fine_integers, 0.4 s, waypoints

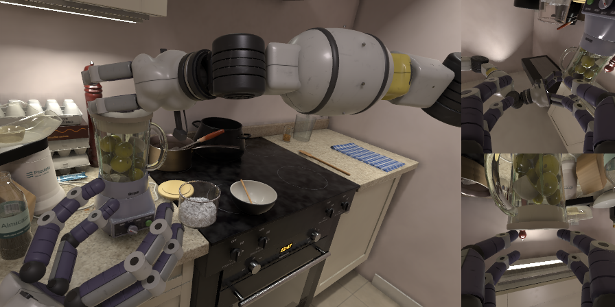R 950 183 350, 89 33 -31, -34 94 1, 93, tips 29 -60 234, 29 59 234, -29 60 234, -29 -60 234. L 684 227 201, 48 -75 45, 86 50 -9, 126, tips 30 75 235, 29 -76 234, -29 -76 234, -29 75 234. Camera 278 328 491, 76 -53 -37, -53 -84 13
95012,18339,35042,-3223,18621,2467,9251,2889,-5958,23442,2948,5854,23441,-2948,5965,23423,-2948,-6004,23439,68411,22734,20148,5031,10414,-9765,12564,2952,7528,23479,2948,-7596,23421,-2948,-7582,23424,-2948,7549,23441

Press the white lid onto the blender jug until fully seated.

95252,18495,34690,-3340,19019,2348,10215,3296,-6235,23461,2948,6573,23578,-2948,6010,23427,-2948,-6049,23444,68637,22791,20027,5018,10431,-9776,12535,2946,7518,23483,2948,-7556,23421,-2948,-7626,23427,-2948,7557,23432
